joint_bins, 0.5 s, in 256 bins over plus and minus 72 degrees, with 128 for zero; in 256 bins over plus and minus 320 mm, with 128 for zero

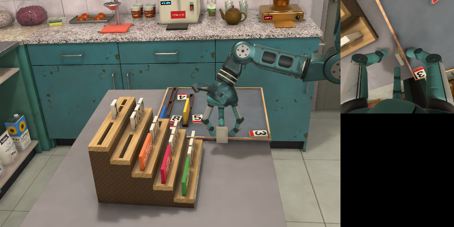R joints -3 -1 104 27 -73 135, 419 68 55, 0 0 -100, -69 -73 0, 50, tips 0 -33 152, 29 17 152, -29 17 153. Torso joints 832. Base. Camera 179 1066 644, 34 -82 -46, -93 -35 -6

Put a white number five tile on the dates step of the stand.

127 127 129 124 131 135 87 128 128 128 128 128 128 128 128 128 128 128 128 128
